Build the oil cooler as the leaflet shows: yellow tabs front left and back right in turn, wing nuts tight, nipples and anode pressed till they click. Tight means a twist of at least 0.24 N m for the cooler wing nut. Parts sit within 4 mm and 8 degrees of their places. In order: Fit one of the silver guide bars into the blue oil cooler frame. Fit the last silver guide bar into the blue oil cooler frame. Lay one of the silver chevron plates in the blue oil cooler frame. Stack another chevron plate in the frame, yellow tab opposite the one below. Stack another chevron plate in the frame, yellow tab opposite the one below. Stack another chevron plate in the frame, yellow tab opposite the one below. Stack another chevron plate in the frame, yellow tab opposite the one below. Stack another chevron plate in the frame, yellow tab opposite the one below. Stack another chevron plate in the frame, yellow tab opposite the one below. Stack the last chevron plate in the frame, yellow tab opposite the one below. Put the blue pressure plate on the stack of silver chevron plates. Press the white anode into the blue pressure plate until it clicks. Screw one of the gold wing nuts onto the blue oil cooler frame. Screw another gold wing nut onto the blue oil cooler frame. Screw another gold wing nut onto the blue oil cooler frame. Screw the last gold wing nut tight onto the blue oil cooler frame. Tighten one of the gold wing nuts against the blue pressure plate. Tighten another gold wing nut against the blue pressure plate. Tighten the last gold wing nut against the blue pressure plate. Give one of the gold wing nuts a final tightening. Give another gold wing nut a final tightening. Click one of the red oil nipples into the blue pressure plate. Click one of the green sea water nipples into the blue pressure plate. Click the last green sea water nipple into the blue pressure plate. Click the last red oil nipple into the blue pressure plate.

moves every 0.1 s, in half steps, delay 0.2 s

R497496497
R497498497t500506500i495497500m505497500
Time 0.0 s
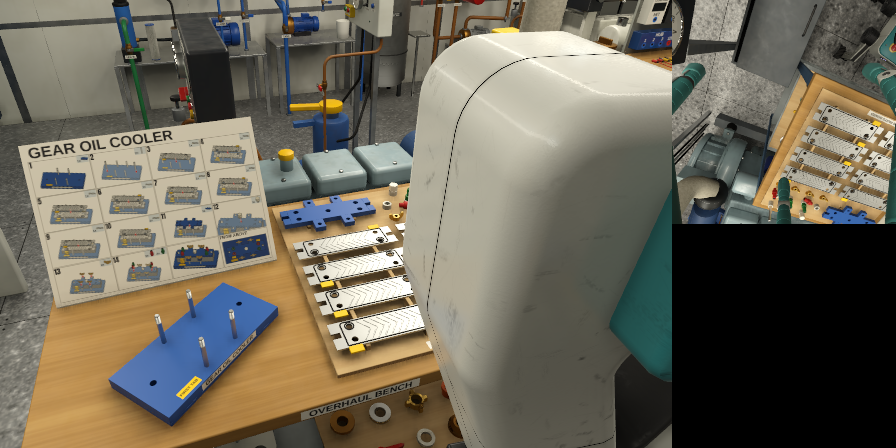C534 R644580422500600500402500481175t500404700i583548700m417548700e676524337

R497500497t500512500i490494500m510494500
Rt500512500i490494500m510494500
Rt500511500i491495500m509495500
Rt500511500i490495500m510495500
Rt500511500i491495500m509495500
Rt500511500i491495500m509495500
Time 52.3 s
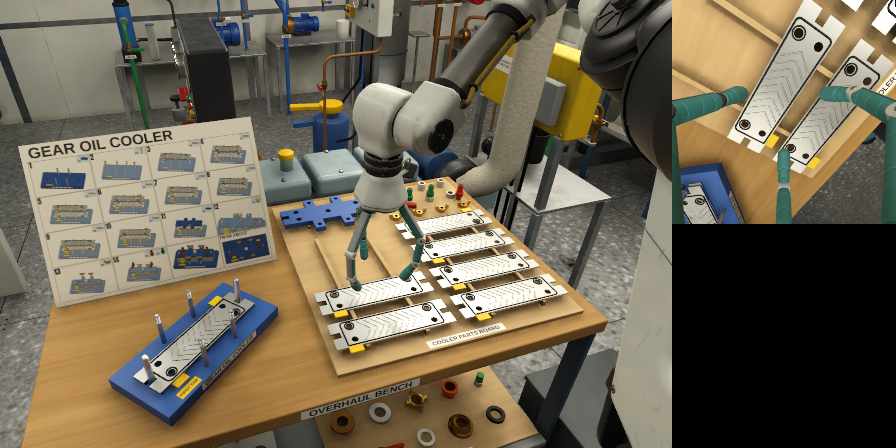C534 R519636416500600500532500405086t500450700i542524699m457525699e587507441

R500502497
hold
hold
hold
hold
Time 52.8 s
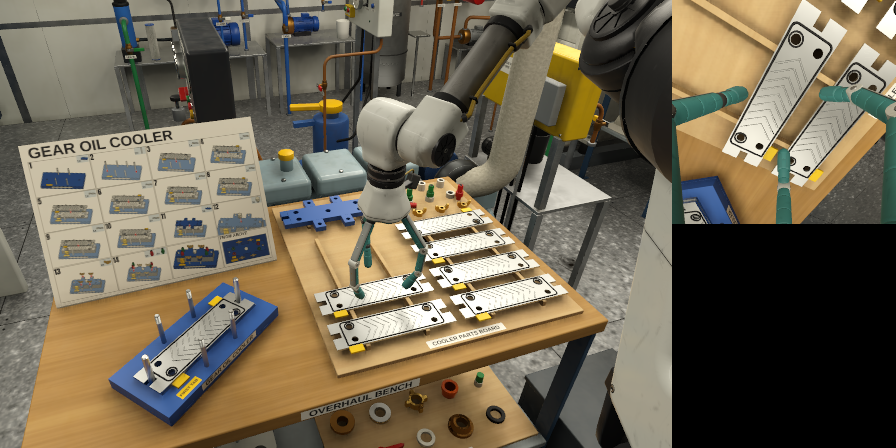C534 R520641416500600499531499405086t500450700i542524699m457525699e586509442

R500498497
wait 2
R499516498
R497536497
R500550497
R500548497503500500500
R503530497
R502512496
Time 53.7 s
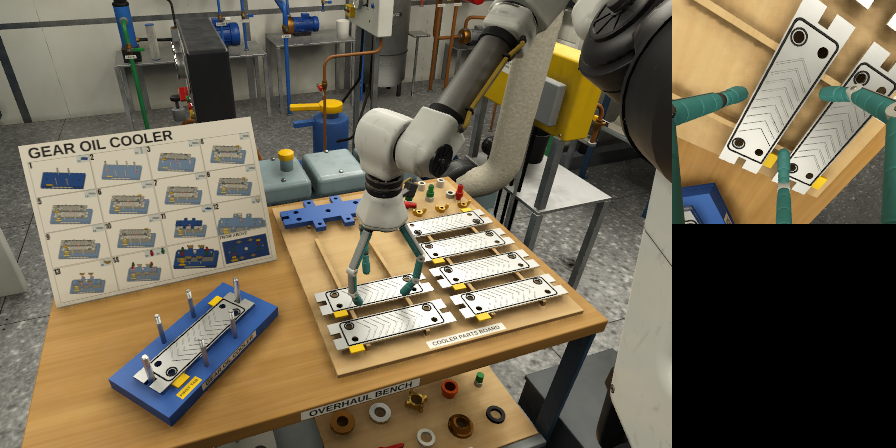C534 R519646416500600499531499405086t500450700i542524699m457525699e583513443

R500500497
hold
hold
Rt500505500i496497500m505498500
hold
Rt500505500i496497500m504498500
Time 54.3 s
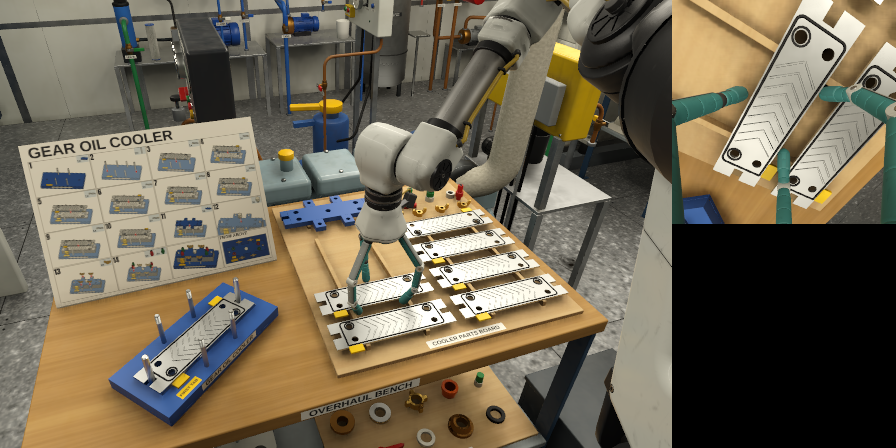C534 R520650416500600501531501405086t500450700i542524699m457525699e582516444

Rt500500499i496498500m504497500
Ri496497500
Ri496497500m499500500
Rt500500501i496497500
Rt500502501i498499500m502498500
Rt500507500i494496499m509495499
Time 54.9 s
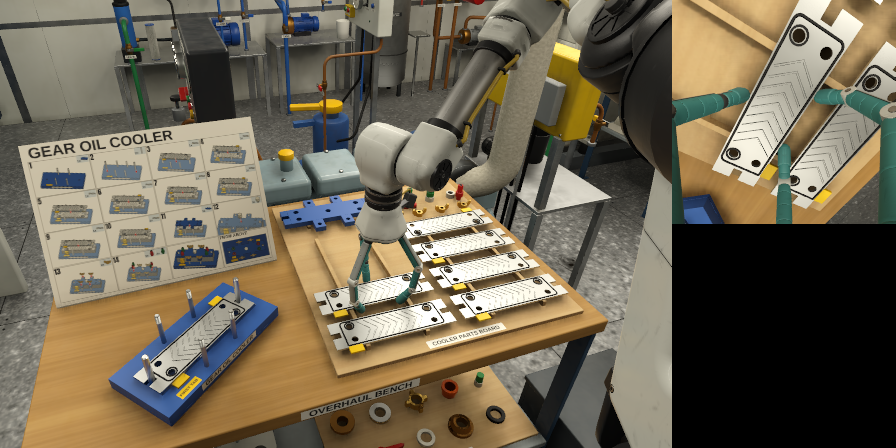C534 R520650416500600501531500405076t500452699i536521700m462522699e582516444

Rt500511499i491494498m513493499
R500488497i491493498m509494499
R500472497t500512498i492492498m506493499
R496446495500496500500t500511499i494492499m503492499
R491424492500490500500t500510499i495491499
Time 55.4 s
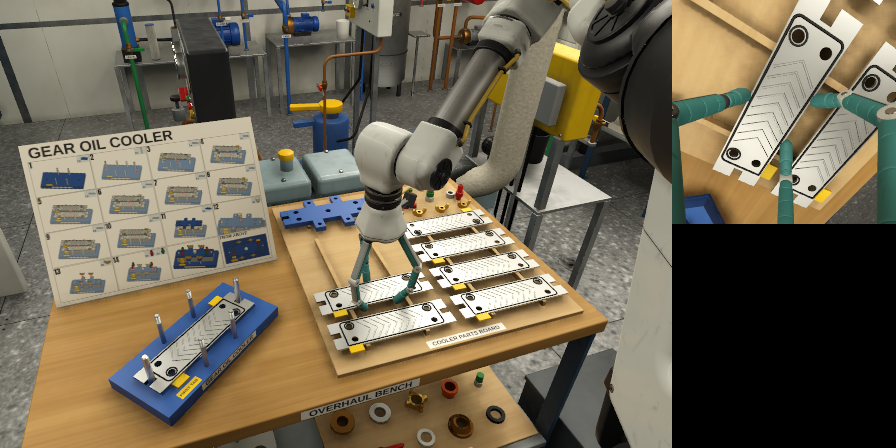C534 R519649416500600501531501405067t500454700i531520699m469521699e582516443

R467412484500482500500m502491499
R434418470500474500500i497491499
R401438457500468500500
R377466448499464498500
R366486445499462498500i498491499m502493499
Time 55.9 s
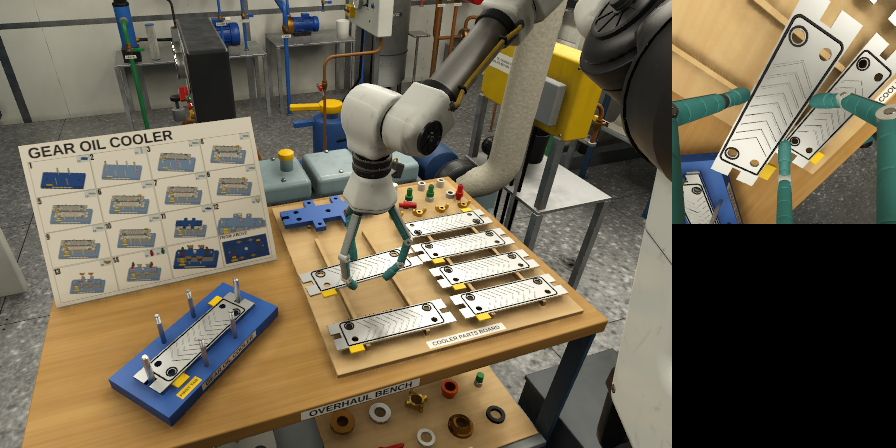C534 R511633413499600501542501409067t500453700i531520699m468519699e584511443

R362496443500462500500
R363498442500462500500e384610490
R365496443501460502500
R365496443501462502500m501492499
R368498443501464502500
